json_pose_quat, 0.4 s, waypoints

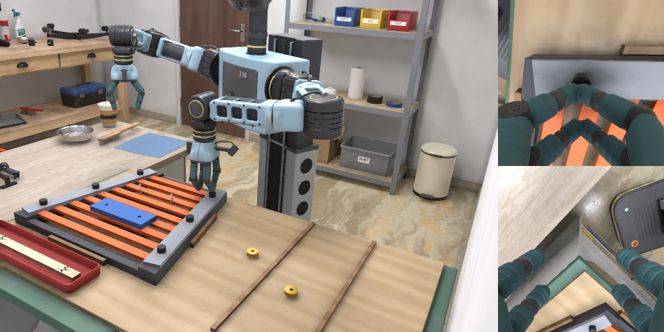R 400 -241 198, 0 0 -100, -94 34 0, 60, tips 19 -38 131, 19 38 131, -19 37 131, -19 -38 131. L 364 220 75, -1 2 -100, 79 61 0, 0, tips 19 2 129, 19 -7 130, -19 -4 129, -19 5 130. Base. Camera 914 1172 587, -54 -75 -38, -82 57 4
{"right": {"position": [0.400, -0.241, 0.198], "rotation": [0.002, -0.574, 0.819, 0.000], "gripper": 0.060, "thumb": [0.019, -0.038, 0.131], "index": [0.019, 0.038, 0.131], "middle": [-0.019, 0.037, 0.131], "ring": [-0.019, -0.038, 0.131]}, "left": {"position": [0.364, 0.220, 0.075], "rotation": [0.011, -0.443, -0.897, -0.007], "gripper": 0.000, "thumb": [0.019, 0.002, 0.129], "index": [0.019, -0.007, 0.130], "middle": [-0.019, -0.004, 0.129], "ring": [-0.019, 0.005, 0.130]}, "base": [0.000, 0.000, 0.000]}

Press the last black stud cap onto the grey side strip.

{"right": {"position": [0.400, -0.240, 0.198], "index": [0.019, 0.038, 0.132], "middle": [-0.019, 0.038, 0.131]}, "left": {"position": [0.367, 0.215, 0.082], "rotation": [0.002, -0.443, -0.897, -0.004], "thumb": [0.019, -0.012, 0.119], "index": [0.019, 0.020, 0.111], "middle": [-0.019, 0.020, 0.110], "ring": [-0.019, -0.020, 0.111]}}
